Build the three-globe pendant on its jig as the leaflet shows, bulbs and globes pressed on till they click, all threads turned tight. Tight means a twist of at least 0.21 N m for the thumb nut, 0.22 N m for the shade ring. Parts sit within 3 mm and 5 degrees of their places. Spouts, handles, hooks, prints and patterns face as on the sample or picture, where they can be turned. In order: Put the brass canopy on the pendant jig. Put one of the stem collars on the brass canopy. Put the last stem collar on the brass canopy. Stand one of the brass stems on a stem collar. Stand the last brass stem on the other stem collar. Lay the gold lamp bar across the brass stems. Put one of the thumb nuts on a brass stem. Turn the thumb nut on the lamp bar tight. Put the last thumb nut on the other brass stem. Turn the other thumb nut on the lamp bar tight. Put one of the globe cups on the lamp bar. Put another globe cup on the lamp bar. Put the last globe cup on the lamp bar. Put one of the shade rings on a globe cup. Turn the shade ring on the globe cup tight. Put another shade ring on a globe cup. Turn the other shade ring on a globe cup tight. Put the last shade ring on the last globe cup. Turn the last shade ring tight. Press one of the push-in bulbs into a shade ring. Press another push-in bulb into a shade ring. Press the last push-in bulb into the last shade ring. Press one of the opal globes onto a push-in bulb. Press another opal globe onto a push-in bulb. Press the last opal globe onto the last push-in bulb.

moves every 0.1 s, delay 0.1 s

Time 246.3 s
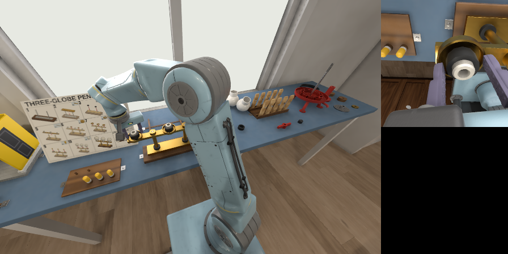C544 R435603338500600500571500570048e504529299

R509499496500448500500
R510500498500448500500
R510500499500449500500
R510500501500450500500
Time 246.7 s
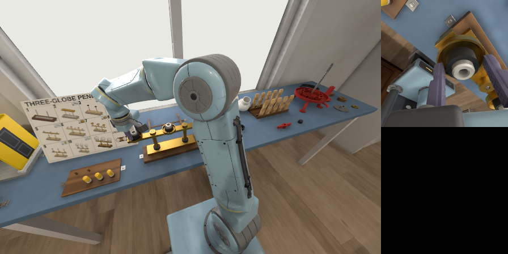C544 R439603336500600500501500600048e508527300

R508500503500456500500
R506500504500465500500
R503500504500478500500
R500500503500491500470
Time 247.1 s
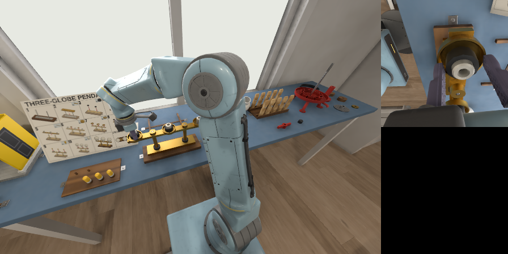C544 R442603337500600500444500583048e511527301

R499500502
hold
hold
hold
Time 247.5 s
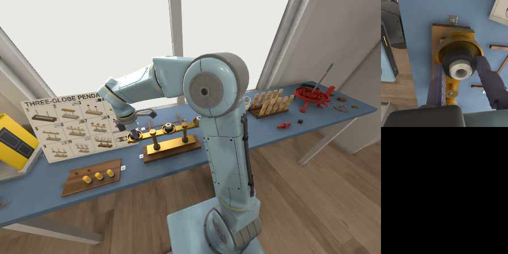C544 R442603338500600500441500581038e511527302

hold
hold
R499500500500507500500
R497500499500519500500
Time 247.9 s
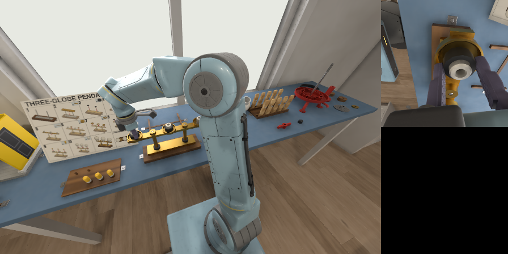C544 R442603338500600500442500582038e511527302

R495500498500532500500
R493500498500543501500
R492500499500548501500
R492500501500550500500
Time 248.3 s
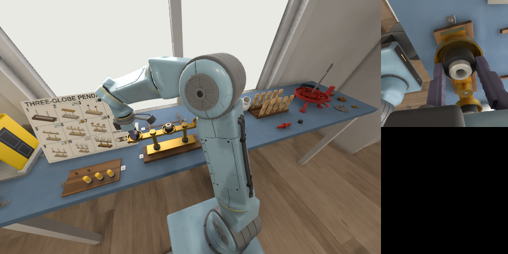C544 R440603337500600500491500600038e508528300

R492500502500551500500
R492500504500552500500
R493500506500552500500e492503502
R494500507500552500500
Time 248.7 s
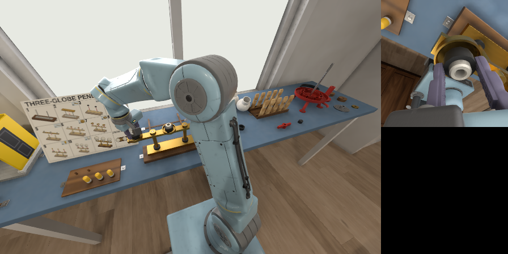C544 R436603338500600500563500578038e504529300

R495500508500554500500
R497500509500555500500
R499500510500554500500
R501500510500554500500
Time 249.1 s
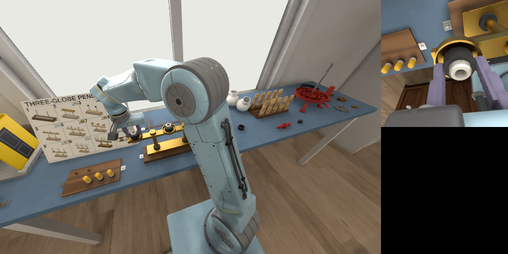C544 R435603341500600500600500508038e500530299

R502500510500554500500
R504500509500554500500
R506500508500554500500
R507500507500554500500
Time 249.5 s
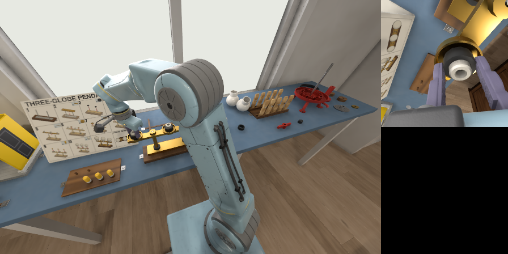C544 R436603345500600500574500433038e498530297

R508500505500555500500
R509500503500554500500
R510500502500554500500
R510500500500554500500
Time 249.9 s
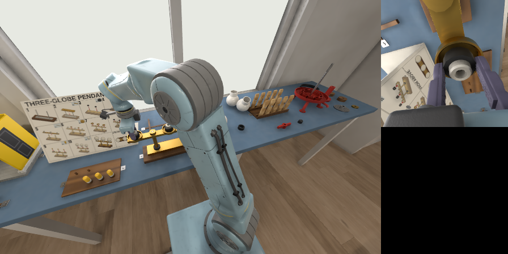C544 R439603346500600500503500400038e498529294

R509500498500553500500
R508500497500550500500
R506500496500541500500
R504500497500530500500
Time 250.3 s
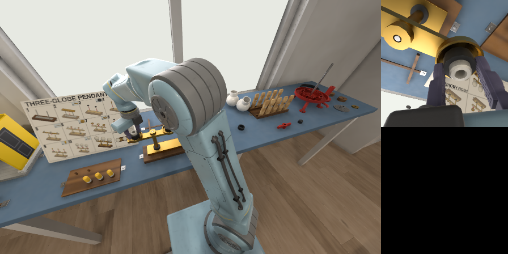C544 R442603345500600500433500426038e498528290

R503500498500516500500
R501500500500505500500
hold
hold
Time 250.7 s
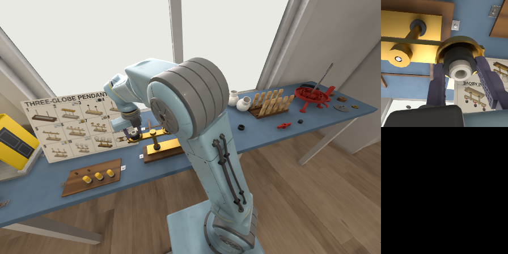C544 R443603345500600500419500442038e498528289

hold
R501500500500500500510
R501500501
hold
hold
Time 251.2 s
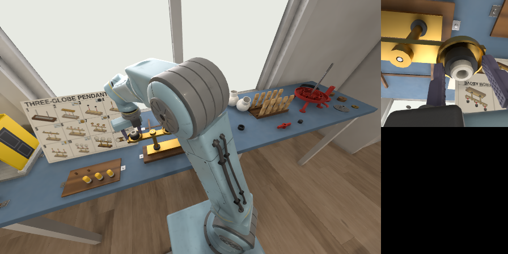C544 R443603345500600500419500442048e498528289

R500500501500494500500
R500500504500483500500
R498499506500471500500
R494499506500458500500
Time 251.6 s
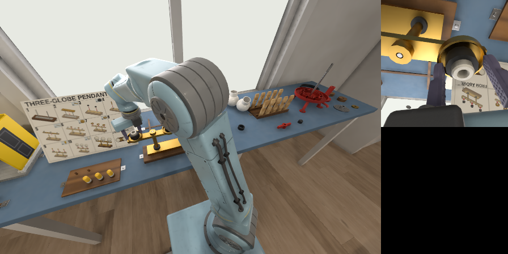C544 R443603346500600500430500429048e498528291

R491500504500450500500
R490500503500447500500
R490500501500447500500
R490500499500446500500
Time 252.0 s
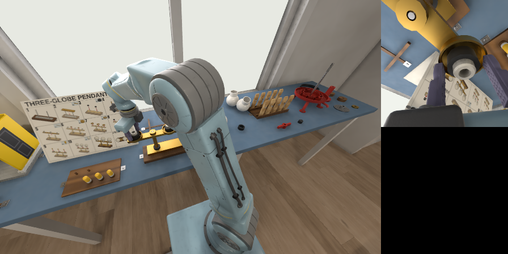C544 R440603348500600500497500400048e497529295

R489500497500445500500
R490500495500444500500
R492500492500444500500
R494500491500445500500
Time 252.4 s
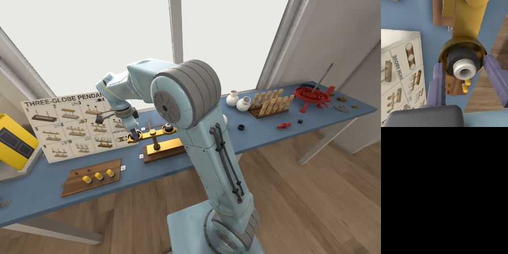C544 R435603346500600500572500430048e498530298

R496500490501445500500
R498500489500444500500
R500500489500444500500e509498505
R502500489500445500500
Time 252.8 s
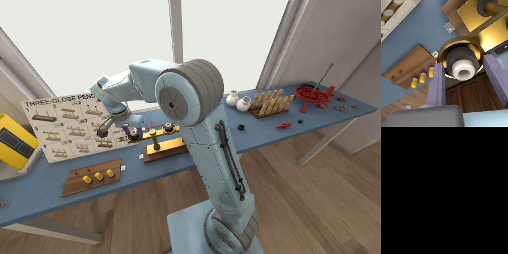C544 R434603342500600500600500507048e500530300

R504500490500445500500
R506500491500446500500
R508500493500447500500
R509500495500449500500
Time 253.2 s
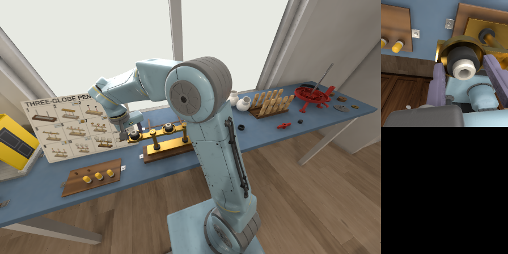C544 R436603337500600500563500578048e505528300

R509500496500450500500
R508500499500458500500
R506500502500468500500
R504500503500482500500
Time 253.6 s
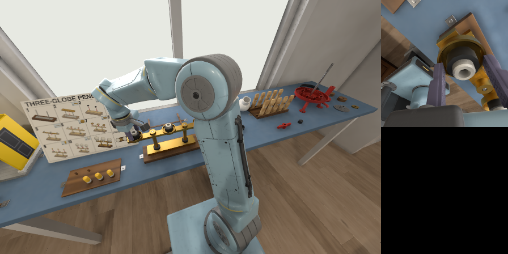C544 R439603336500600500500500600048e508528301

R502500502500494500470
hold
R499500501
hold
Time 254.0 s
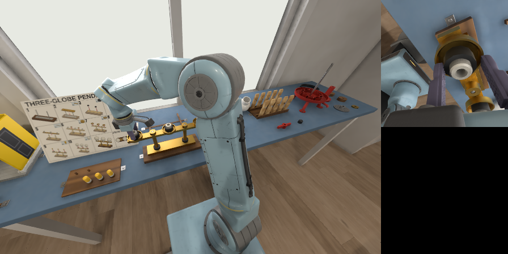C544 R440603337500600500490500599039e509528301

hold
hold
R499500500500501500500
R498500500500511500500
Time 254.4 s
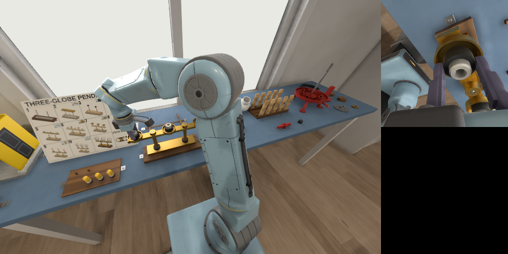C544 R440603337500600500490500599038e508528301

R496500500500523501500
R494500501500535500500
R492500503500545500500
R492500504500550500500
